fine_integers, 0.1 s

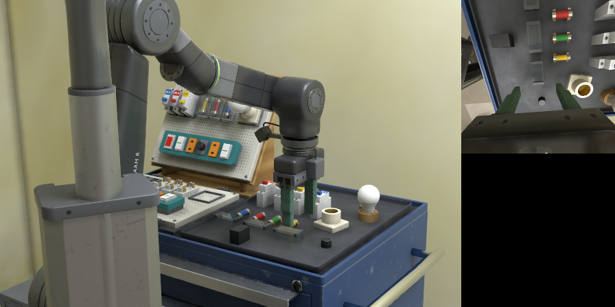R 219 -446 61, 1 0 -100, 55 -84 0, 70. Base. Camera -986 140 547, 90 -34 -26, -36 -93 -2
21906,-44580,6128,-30104,-8940,-117,6977,0,0,0

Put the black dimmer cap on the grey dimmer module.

18771,-47110,5565,-30130,-8946,-9,6977,-12,19,0
